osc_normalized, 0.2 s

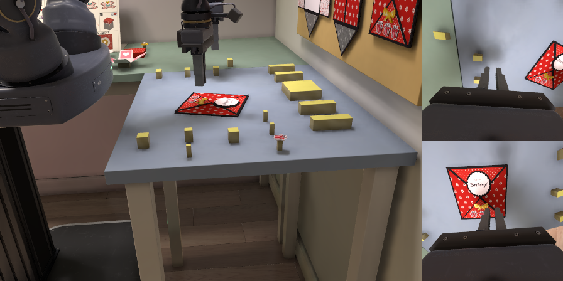R 412 -79 73, 0 0 -100, -27 -96 0, 11. L 463 177 102, 0 0 -100, 0 -100 0, 14. Camera 399 -920 313, 3 90 -43, 100 -6 -4

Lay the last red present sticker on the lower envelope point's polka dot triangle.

[0.144, -0.264, 0.008, 0.002, 0.002, 0.075, 0.37, 0.002, -0.002, -0.001, 0.000, 0.000, 0.000, 0.75]
